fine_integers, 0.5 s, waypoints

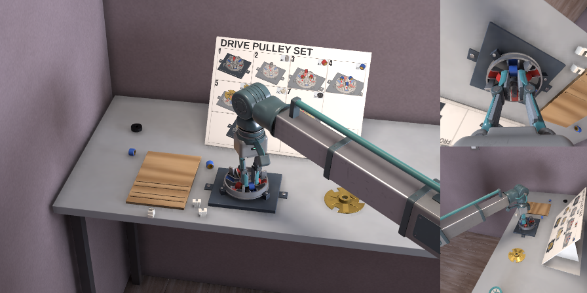R 684 -457 60, 0 0 -100, 85 52 0, 14. Base. Camera 457 972 1185, 17 -80 -58, -98 -20 0
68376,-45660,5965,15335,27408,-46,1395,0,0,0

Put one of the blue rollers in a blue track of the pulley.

68426,-45663,5818,15333,27405,-46,2895,-14,0,0
